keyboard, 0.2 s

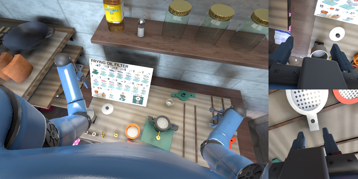R 560 883 237, 0 100 0, -34 0 -94, 46. L -354 704 439, 0 100 0, 98 0 -19, 94. Base. Camera 1734, 0 87 49, 100 0 0

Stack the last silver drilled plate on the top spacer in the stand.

R> a1 f15 s1
